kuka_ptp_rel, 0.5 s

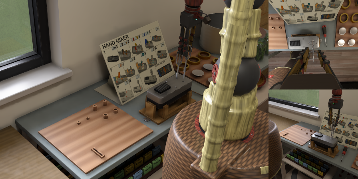R joints 44 16 33 88 0 43 -42, 446 -400 289, 1 0 -100, -5 -100 0, 35. Torso joints 377. Base. Camera -334 888 1038, 53 -64 -55, -75 -66 5

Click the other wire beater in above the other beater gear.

PTP_REL {A1 -0.36, A2 0.76, A3 0.26, A4 -0.24, A5 -0.70, A6 -0.19, A7 0.37}
GRIP(26.0)
